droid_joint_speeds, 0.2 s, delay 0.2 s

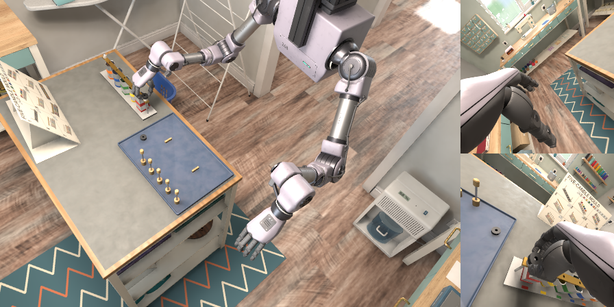R joints 10 24 99 19 -72 9, 535 -411 135, 0 0 -100, 100 -9 0, 22, tips 15 29 124, 22 67 125, 5 65 125, -12 41 57, -27 39 52. L joints 32 28 98 28 -92 4, 592 425 293, 0 0 -100, -100 0 0, 96, tips 15 12 123, 26 -105 124, 5 -106 125, -16 -106 122, -40 -102 103. Torso joints 784. Base. Camera 958 645 1292, -40 -42 -82, -80 59 9

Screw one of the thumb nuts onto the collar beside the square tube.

[0.39, -0.52, -0.59, -1.40, -0.61, 1.72, 0.92, 0.003, 0.006, -0.002, 0.000, 0.000, 0.000, 0.000, 0.000, 0.000, 0.000, 0.000, 0.000, 0.000, 0.000, 0.000, 0.00, 0.00, 0.00, 0.00, 0.00, 0.00, 0.00, 0.000, 0.000, 0.000, 0.000, 0.000, 0.000, 0.000, 0.000, 0.000, 0.000, 0.000, 0.000, 0.000, 0.000, 0.000, 0.000, 0.000, 0.000, 0.00]
